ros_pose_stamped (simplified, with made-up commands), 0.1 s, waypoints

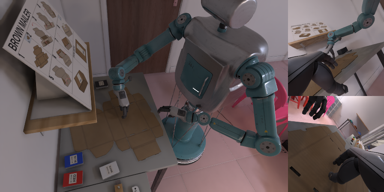R 537 -80 31, 13 0 -99, 6 100 1, 34, tips 17 32 123, 20 78 129, 4 84 125. L 318 37 29, 25 -58 -78, -71 43 -55, 65, tips 15 -7 125, 21 -87 126, 4 -86 125. Base. Camera 776 473 822, -38 -56 -73, -87 48 9
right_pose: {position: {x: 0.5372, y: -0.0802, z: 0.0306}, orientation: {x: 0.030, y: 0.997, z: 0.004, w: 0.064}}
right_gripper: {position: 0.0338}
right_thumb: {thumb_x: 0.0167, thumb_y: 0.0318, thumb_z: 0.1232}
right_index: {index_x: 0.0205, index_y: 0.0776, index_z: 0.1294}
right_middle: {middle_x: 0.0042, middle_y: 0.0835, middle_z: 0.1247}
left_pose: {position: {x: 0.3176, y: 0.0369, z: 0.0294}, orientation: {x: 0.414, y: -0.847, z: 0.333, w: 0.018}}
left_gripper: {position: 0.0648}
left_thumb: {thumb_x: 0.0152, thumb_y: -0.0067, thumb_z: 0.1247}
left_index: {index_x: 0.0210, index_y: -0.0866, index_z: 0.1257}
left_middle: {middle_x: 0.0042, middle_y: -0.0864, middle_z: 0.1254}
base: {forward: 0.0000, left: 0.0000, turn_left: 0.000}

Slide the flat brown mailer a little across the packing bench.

right_pose: {position: {x: 0.5372, y: -0.0802, z: 0.0226}, orientation: {x: 0.031, y: 0.997, z: 0.004, w: 0.065}}
right_gripper: {position: 0.0776}
right_thumb: {thumb_x: 0.0153, thumb_y: 0.0027, thumb_z: 0.1247}
right_index: {index_x: 0.0206, index_y: 0.0918, index_z: 0.1254}
right_middle: {middle_x: 0.0042, middle_y: 0.0935, middle_z: 0.1250}
left_pose: {position: {x: 0.3169, y: 0.0376, z: 0.0291}, orientation: {x: 0.414, y: -0.847, z: 0.332, w: 0.018}}
left_gripper: {position: 0.0651}
left_thumb: {thumb_x: 0.0153, thumb_y: -0.0064, thumb_z: 0.1247}
left_index: {index_x: 0.0210, index_y: -0.0865, index_z: 0.1257}
left_middle: {middle_x: 0.0042, middle_y: -0.0866, middle_z: 0.1253}
base: {forward: -0.0001, left: -0.0001, turn_left: 0.000}
